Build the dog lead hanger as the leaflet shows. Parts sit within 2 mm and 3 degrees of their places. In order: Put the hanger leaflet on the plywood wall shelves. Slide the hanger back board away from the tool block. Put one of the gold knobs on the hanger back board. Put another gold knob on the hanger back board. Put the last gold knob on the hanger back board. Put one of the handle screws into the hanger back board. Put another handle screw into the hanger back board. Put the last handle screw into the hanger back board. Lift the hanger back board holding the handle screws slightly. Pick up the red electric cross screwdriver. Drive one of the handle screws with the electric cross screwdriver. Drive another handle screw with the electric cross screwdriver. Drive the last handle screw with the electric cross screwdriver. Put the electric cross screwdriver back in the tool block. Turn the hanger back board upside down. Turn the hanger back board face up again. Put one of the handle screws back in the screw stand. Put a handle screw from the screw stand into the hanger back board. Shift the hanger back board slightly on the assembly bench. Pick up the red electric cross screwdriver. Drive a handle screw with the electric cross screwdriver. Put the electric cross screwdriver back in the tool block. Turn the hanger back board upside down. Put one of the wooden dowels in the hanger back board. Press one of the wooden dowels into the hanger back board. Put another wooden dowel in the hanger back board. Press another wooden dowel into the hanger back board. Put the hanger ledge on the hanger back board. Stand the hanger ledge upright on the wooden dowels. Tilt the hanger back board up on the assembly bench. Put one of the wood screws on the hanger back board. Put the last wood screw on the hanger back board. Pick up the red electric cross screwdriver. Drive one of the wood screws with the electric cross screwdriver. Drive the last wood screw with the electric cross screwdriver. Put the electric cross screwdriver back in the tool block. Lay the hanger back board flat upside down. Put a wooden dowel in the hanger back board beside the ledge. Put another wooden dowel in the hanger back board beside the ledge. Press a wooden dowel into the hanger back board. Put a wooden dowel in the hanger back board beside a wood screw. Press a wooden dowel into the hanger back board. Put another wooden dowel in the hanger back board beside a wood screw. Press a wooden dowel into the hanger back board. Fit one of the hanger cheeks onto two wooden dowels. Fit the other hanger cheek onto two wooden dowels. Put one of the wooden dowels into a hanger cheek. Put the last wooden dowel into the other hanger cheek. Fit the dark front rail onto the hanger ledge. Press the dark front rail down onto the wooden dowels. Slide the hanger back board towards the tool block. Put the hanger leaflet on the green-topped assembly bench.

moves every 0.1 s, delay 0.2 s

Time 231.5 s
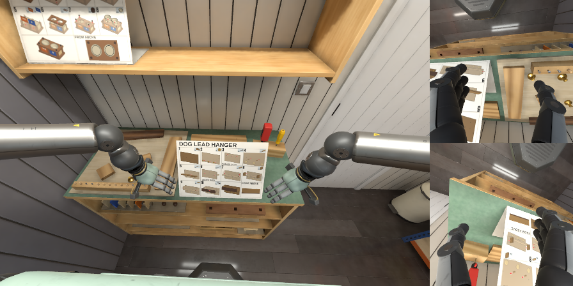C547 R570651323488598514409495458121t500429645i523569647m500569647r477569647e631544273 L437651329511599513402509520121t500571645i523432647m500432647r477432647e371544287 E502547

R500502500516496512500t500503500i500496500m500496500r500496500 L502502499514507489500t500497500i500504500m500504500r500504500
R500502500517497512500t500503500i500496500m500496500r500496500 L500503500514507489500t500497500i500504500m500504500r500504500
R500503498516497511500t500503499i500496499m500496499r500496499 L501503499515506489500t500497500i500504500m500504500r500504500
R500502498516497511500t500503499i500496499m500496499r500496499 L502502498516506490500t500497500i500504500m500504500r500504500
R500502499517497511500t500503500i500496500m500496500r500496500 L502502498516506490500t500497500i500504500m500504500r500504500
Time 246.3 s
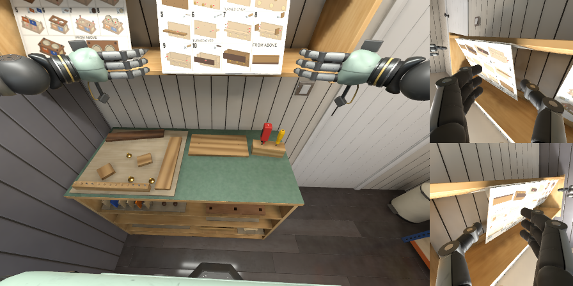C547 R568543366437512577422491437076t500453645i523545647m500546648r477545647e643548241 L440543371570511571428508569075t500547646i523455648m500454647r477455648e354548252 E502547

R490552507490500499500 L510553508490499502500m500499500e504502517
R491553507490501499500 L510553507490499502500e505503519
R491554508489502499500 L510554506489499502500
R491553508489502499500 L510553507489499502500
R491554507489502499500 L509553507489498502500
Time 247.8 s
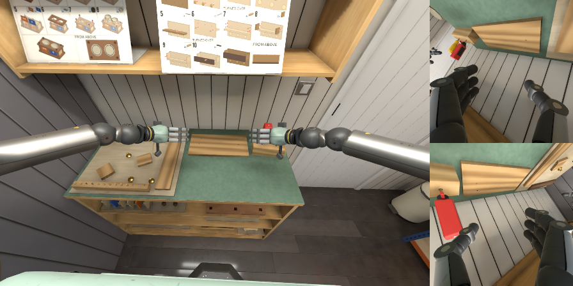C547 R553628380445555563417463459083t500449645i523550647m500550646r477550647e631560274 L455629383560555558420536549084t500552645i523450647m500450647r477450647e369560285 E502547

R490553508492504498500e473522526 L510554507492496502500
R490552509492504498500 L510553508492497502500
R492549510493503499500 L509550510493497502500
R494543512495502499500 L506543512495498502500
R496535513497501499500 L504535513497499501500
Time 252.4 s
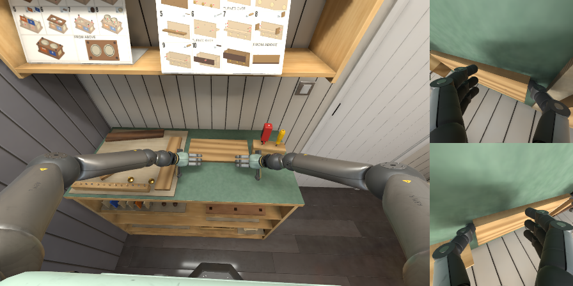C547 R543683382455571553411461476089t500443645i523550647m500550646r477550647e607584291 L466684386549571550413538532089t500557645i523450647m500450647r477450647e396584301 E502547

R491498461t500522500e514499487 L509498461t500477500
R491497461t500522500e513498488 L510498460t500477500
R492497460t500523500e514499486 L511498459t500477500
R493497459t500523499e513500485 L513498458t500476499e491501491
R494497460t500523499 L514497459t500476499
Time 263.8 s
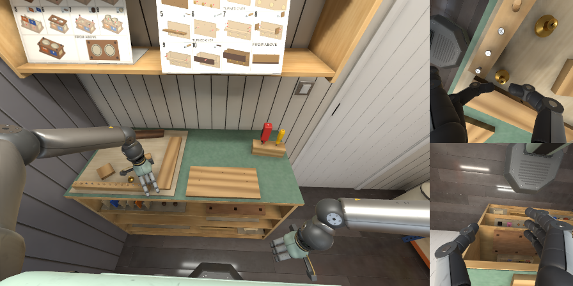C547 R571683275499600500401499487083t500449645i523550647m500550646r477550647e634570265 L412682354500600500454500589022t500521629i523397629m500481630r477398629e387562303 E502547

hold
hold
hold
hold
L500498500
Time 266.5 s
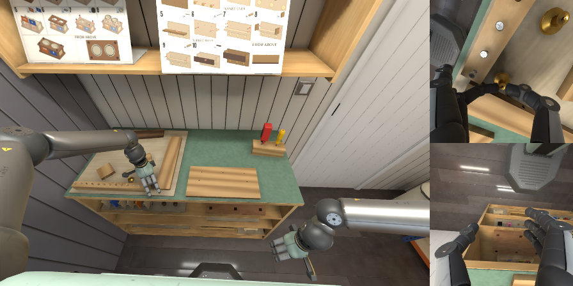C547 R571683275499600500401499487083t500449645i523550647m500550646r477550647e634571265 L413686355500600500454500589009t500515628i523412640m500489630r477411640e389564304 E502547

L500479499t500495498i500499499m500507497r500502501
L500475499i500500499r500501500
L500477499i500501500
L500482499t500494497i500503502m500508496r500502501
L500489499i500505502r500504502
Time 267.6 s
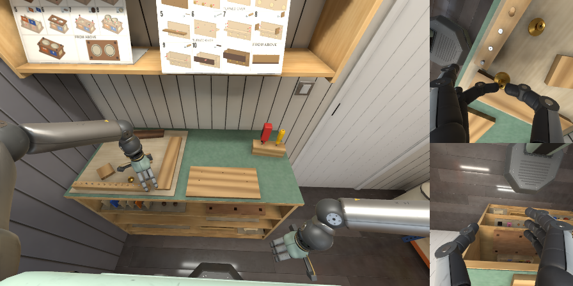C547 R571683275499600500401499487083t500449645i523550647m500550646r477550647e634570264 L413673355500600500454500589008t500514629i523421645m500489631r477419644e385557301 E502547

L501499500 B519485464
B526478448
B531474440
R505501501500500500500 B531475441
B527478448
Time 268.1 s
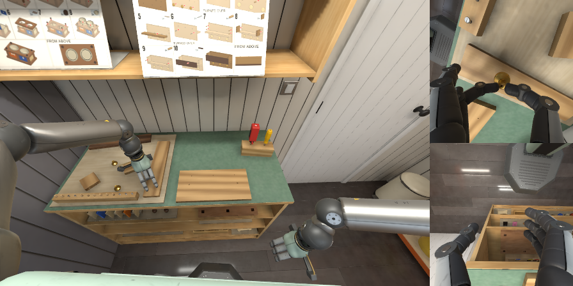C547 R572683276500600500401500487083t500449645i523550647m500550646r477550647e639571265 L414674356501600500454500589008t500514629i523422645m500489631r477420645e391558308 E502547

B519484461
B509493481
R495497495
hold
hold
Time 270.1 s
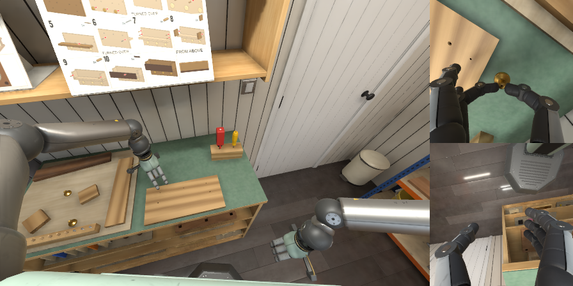C547 R571683275500600500401500487083t500449645i523550647m500550646r477550647e634571265 L423674356500600500435500576008t500514629i523422645m500489631r477420645e389560305 E502547

L527502503500481500500
L527501503500482500500t500495498m500509495r500501500
L527501503500482500500
L525501503500482500500
L524501503500482500500
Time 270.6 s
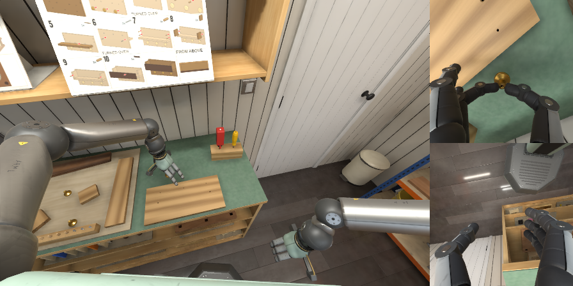C547 R571683275500600500401500487083t500449645i523550647m500550646r477550647e634571265 L438676358500600500413500550008t500514629i523422645m500489631r477421645e398565309 E502547

L524501503500482500500e521504509
L525502503500482500500e522505508
L525501503500482500500
L526501502500482500500
L527501503500482500500
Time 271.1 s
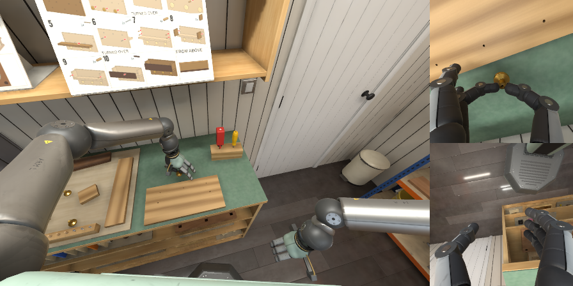C547 R571683275500600500401500487083t500449645i523550647m500550646r477550647e634571265 L452677361500600500401500517008t500515630i523422645m500489630r477421645e408568313 E502547

L528501504500482500500
L529501504500481500500
L530502504501481500500
L530502503501482500500
L528504503500484500500
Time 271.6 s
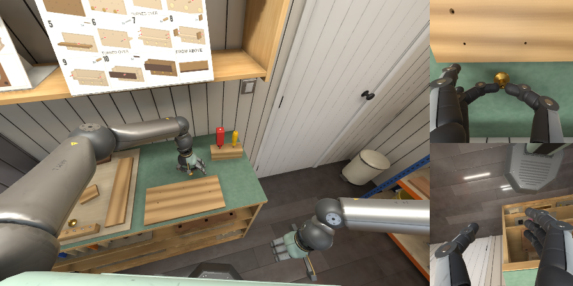C547 R571683275500600500401500487083t500449645i523550647m500550646r477550647e634571265 L465678363500600500401500486008t500515630i523422645m500489630r477421645e421573316 E502547

L525506503500485500500
L516511501500489500500
L508514500
L501511499
L499504499
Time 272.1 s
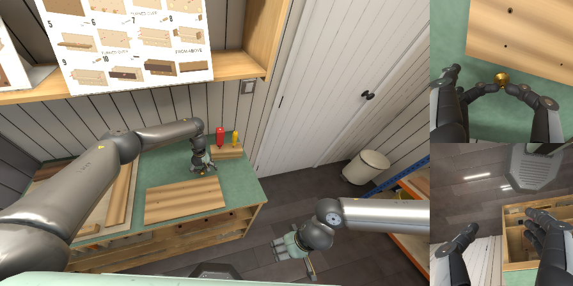C547 R571683275500600500401500487083t500449645i523550647m500550646r477550647e633571265 L480681365500600500410500457008t500515630i523422645m500489630r477421645e435578317 E502547

L499500499501499500500
hold
L499498498500500500500
L499498499
hold
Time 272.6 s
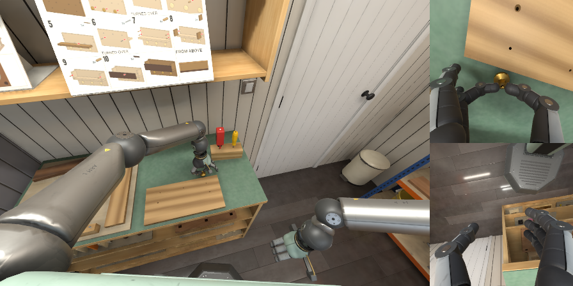C547 R571683275500600500401500487083t500449645i523550647m500550646r477550647e633571265 L481685365500600501411500454008t500515630i523422645m500489630r477421645e437580316 E502547

hold
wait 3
L498499498
hold
hold
hold
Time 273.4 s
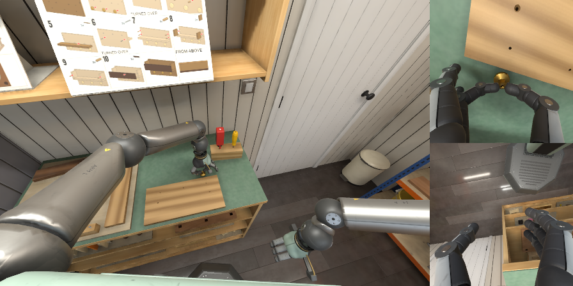C547 R571683275500600500401500487083t500449645i523550647m500550646r477550647e633571265 L481685365500600500411500454008t500515630i523422645m500489630r477421645e437580316 E502547

L501503501
L502507503t500494496m500508496r500501500
L502508503
L501507502
hold
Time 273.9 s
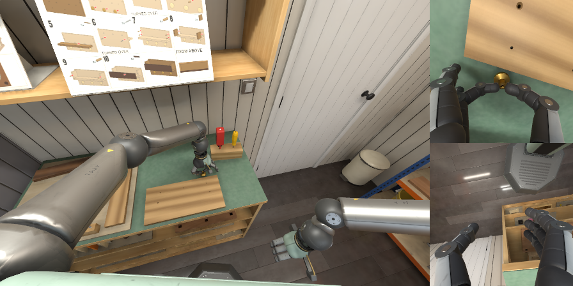C547 R571683275500600500401500487083t500449645i523550647m500550646r477550647e633571265 L482686366500600500411500454008t500515630i523422645m500489631r477422645e440581316 E502547

hold
hold
hold
hold
hold
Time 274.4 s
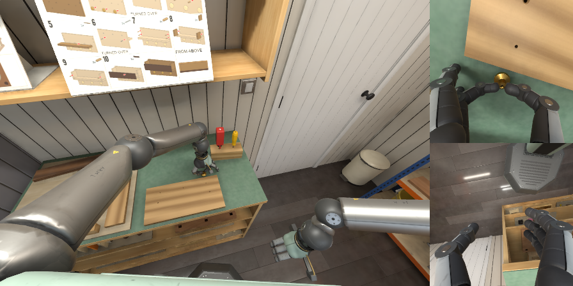C547 R571683275500600500401500487083t500449645i523550647m500550646r477550647e633571265 L482688367500600500411500454008t500515629i523422645m500489631r477422645e442582315 E502547

hold
hold
hold
L500500498
hold
hold
L500501498
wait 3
Lt500497499m500504498
Lt500500501m500501500
Lt500501500m500499500
hold
Lt500502500m500498500
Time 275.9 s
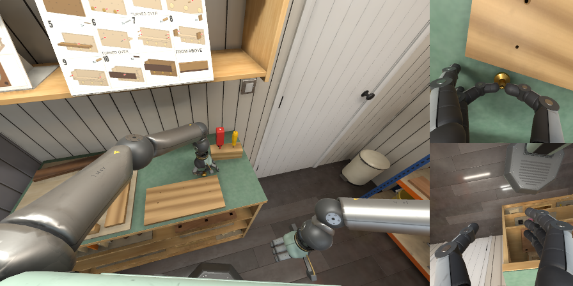C547 R571683275500600500401500487083t500449645i523550647m500550646r477550647e633571265 L483688367500600500411500454008t500515629i523422645m500489631r477422645e443582316 E502547

Lt500502500i500498499m500497500r500498499
Lt500506500i500497499m500493500r500497499
Lt500507500i500487493m500493500r500486493
Lt500504500i500485491m500495500r500483491
Li500487492r500484490
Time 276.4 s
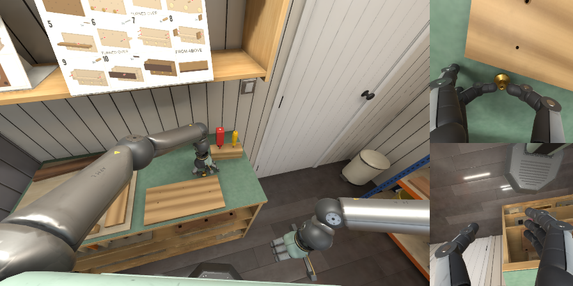C547 R571683275500600500401500487083t500449645i523550647m500550646r477550647e633571265 L483689367500600500411500454016t500518629i523420644m500484631r477420644e443582315 E502547

Li500487491r500489492
Li500490492
L499493498t500499500
L498482498i500496497r500496497
L499475494
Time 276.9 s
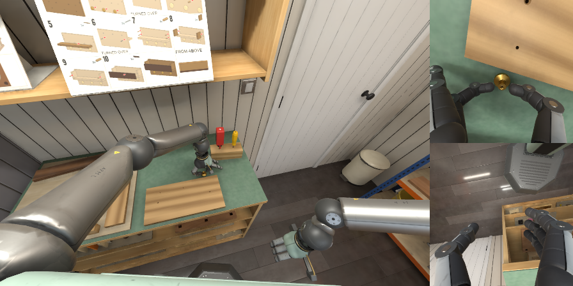C547 R571683275500600500401500487083t500449645i523550647m500550646r477550647e633571265 L483688367500600500411500454023t500521629i523400632m500481631r477401632e443582315 E502547

L501476487
L503479482r500497498e485489503
L503485482
L502491488
L500496494r500499499
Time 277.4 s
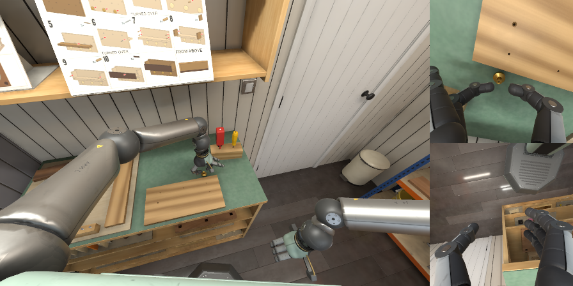C547 R571683275500600500401500487083t500449645i523550647m500550646r477550647e634571265 L484677362500600501411500454022t500521629i523397629m500481631r477399630e434577317 E502547

hold
hold
hold
B500499505
B501497519
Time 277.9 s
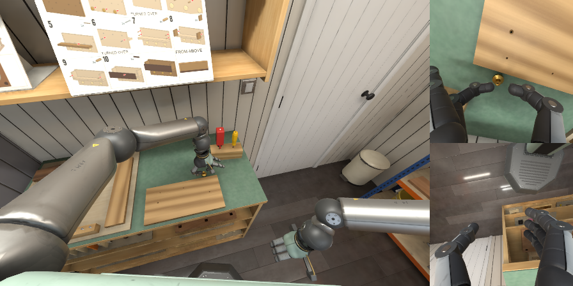C547 R571683275500600500401500487083t500449645i523550647m500550646r477550647e633571265 L484676360500600500411500454022t500521629i523398629m500481631r477397629e432576317 E502547

B502495537
B503494550
B503494554
L498500499 B502495547
B501496533
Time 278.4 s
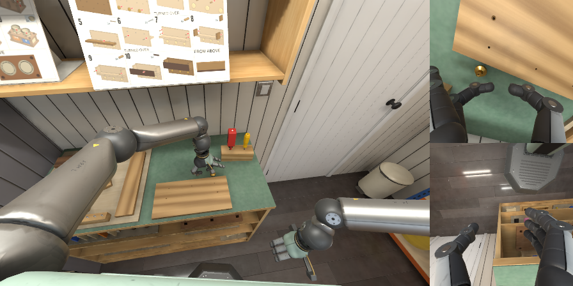C547 R570683275500600500401500487083t500449645i523550647m500550646r477550647e634571262 L484676360500600500411500454022t500521629i523398629m500481631r477397629e434576319 E502547

hold
hold
hold
hold
hold
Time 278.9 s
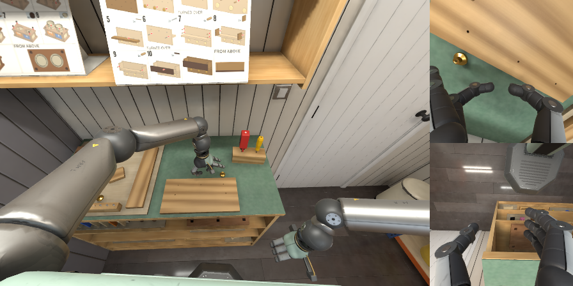C547 R571683274500600500401500487083t500449645i523550647m500550646r477550647e634571265 L484676360500600500411500454022t500521629i523398629m500481631r477397629e432576317 E502547

hold
hold
hold
L497499498
L488499496
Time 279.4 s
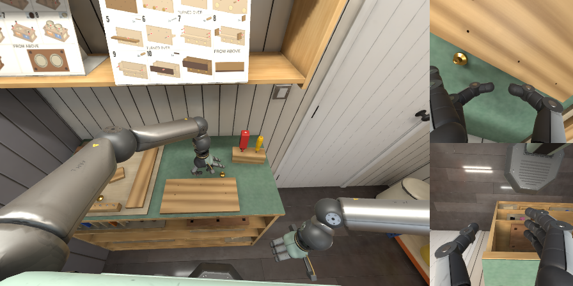C547 R571683275500600500401500487083t500449645i523550647m500550646r477550647e633571265 L484676360500600500411500454022t500521629i523398629m500481631r477397629e432576317 E502547

L476499494500501500500
L463499491500502500500
L454498489
L448498488500502500500
L446499487500502500500
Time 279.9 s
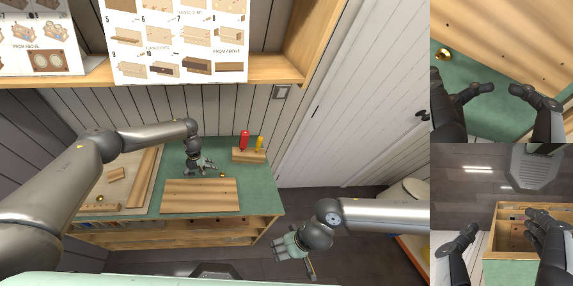C547 R570683275500600500401500487083t500449645i523550647m500550646r477550647e633571265 L475676358500600500410500456022t500521629i523398629m500481631r477397629e422576316 E502547

L445499486500502500500e456494483
L445498487500502500500e458492481
L445498487500503500500e460491479
L444499486e462492477
L446499487500502499500e465493475
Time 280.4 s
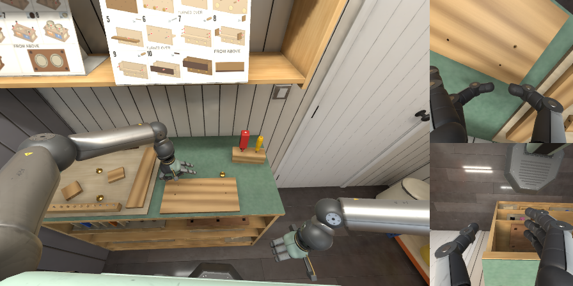C547 R571683275500600500401500487083t500449645i523550647m500550646r477550647e634571265 L444675351500600501409500459022t500521629i523398629m500481631r477397629e397573307 E502547

L446498487500503500500e469493475
L445498487500503500500e470492473
L446499486500503500500e474492475
L445498487500502500500
L445498487500502500500
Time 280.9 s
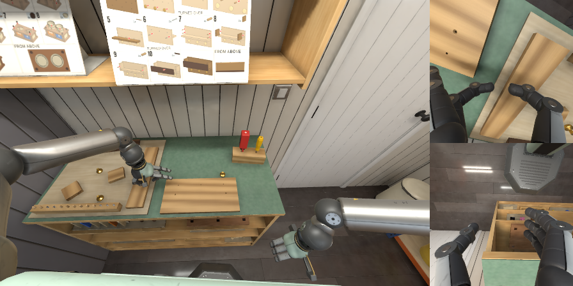C547 R571683275500600500401500487083t500449645i523550647m500550646r477550647e634571265 L415675344500600501407500464022t500521629i523398629m500481631r477397629e378569293 E502547

L447498487500502500500
L445498487500502500500
L447498487500502500500
L447499487500502500500
L446499487500502501500
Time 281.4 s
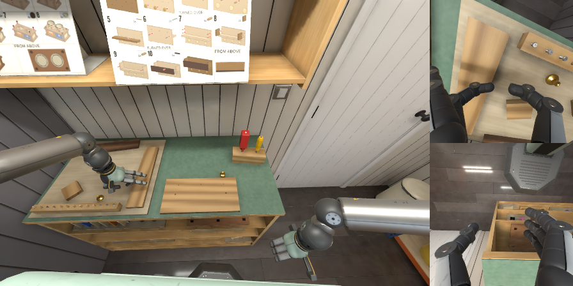C547 R571683275500600500401500487083t500449645i523550647m500550646r477550647e634571265 L388674338501600500405501468022t500521629i523398629m500481631r477397629e366565278 E502547

L449499487500502501500
L454501488500502500500e496495492
L463504490
L478508495
L491512497
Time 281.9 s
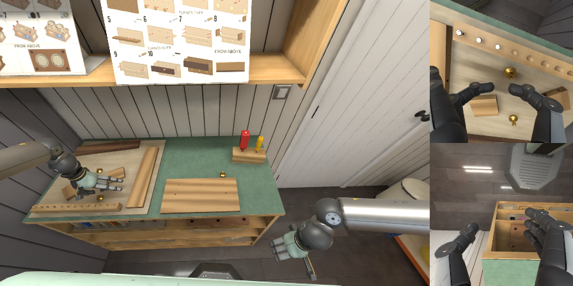C547 R571683275500600500401500487083t500449645i523550647m500550646r477550647e634571265 L358675332501600500404501472022t500521629i523398629m500481631r477397629e361562270 E502547

L498509499
hold
hold
hold
hold
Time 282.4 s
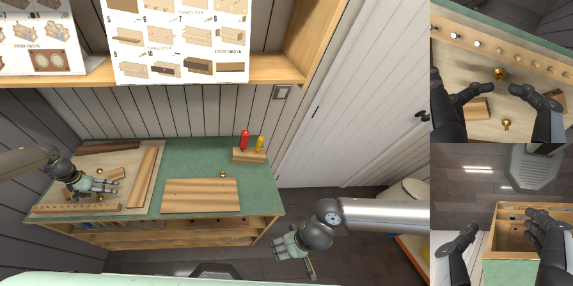C547 R571683275500600500401500487083t500449645i523550647m500550646r477550647e634571265 L353679331501600500404500472022t500521629i523398629m500481631r477397629e362564270 E502547

hold
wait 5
L502498499
hold
L502499499
hold
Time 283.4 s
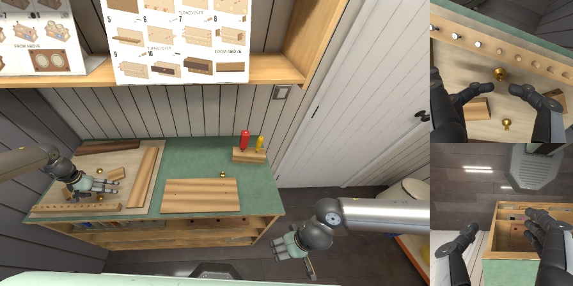C547 R571683275500600500401500487083t500449645i523550647m500550646r477550647e634571265 L354679331500600500404500472022t500521629i523398629m500481631r477397629e362564270 E502547

hold
L502507500500501501500
L504515500
L504517500
L502513500501501500500
L501506499
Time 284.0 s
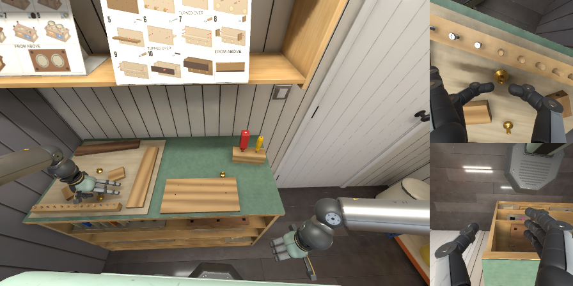C547 R571683275500600500401500487083t500449645i523550647m500550646r477550647e634571265 L354681331500600500404500472022t500521629i523398629m500481631r477397629e363566272 E502547

L501501498
hold
hold
Lt500499500m500502500
Lt500495500m500505500
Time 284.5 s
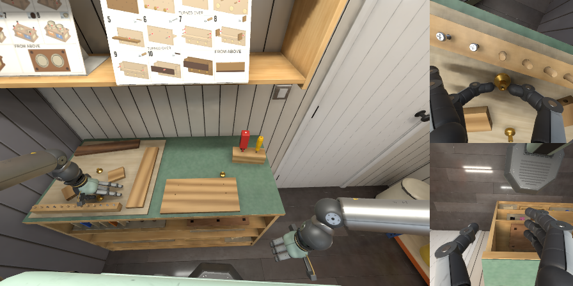C547 R571683275500600500401500487083t500449645i523550647m500550646r477550647e634571265 L355686331500600501404500473022t500521629i523398629m500481631r477397629e363567273 E502547

hold
Lm500505500
Lt500497500m500505500
Lt500497500m500505500
Lt500499500m500501500
Lt500500499i500501501m500503498r500501501
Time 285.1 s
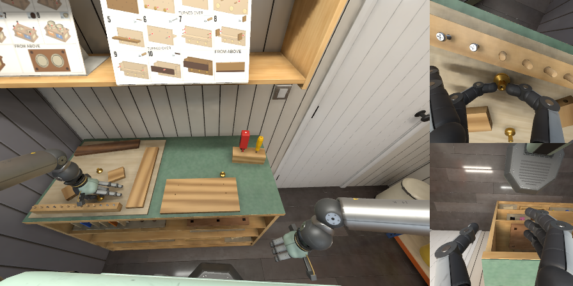C547 R571683275500600500401500487083t500449645i523550647m500550646r477550647e634571265 L355686331500600501404500473012t500516629i523398629m500487631r477397629e363567273 E502547

Lt500498497i500504503m500506496r500505505
Lt500496497i500506505m500508495r500506505
Li500506505r500506505
Lt500497499i500506505m500505498r500506505
Lt500496499i500506505m500506498r500506505
Lt500496498i500507505m500507497r500507505
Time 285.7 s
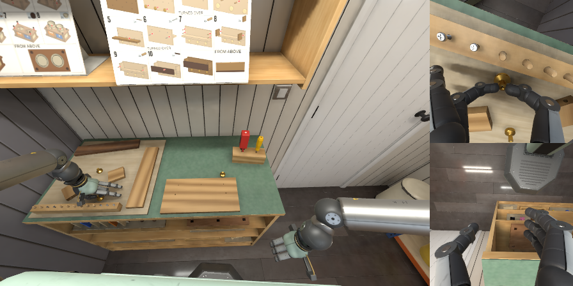C547 R571683275500600500401500487083t500449645i523550647m500550646r477550647e634571265 L355686331500600501404500473009t500515628i523403634m500489630r477403634e363567273 E502547

Lr500505503
hold
Lt500495498i500503502m500508496r500504502
L501498499i500504502r500506504
L501489499r500507504
L502480500
